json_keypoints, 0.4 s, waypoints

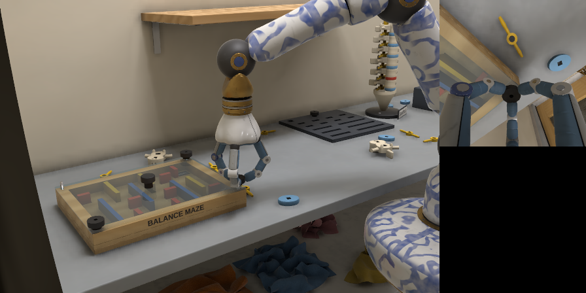R 286 415 56, 0 0 -100, -96 -28 1, 24, tips 0 -21 132, 17 9 132, -18 9 131. Base. Camera -462 912 433, 81 -49 -32, -53 -85 -3
{"arm": {"points": [286.4, 415.0, 175.7, 306.9, 420.9, 55.6, 264.8, 408.7, 55.8], "thumb": [0.0, -21.2, 132.1], "index": [16.5, 8.6, 131.9], "middle": [-17.8, 9.0, 130.9]}, "base": [0.0, 0.0, 0.000]}

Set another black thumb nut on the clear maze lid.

{"arm": {"points": [285.6, 415.5, 170.8, 298.2, 408.2, 50.9, 274.2, 424.3, 50.8], "thumb": [0.0, -18.2, 130.1], "index": [13.5, 5.6, 129.9], "middle": [-13.8, 6.0, 128.9]}, "base": [0.0, 0.1, 0.000]}
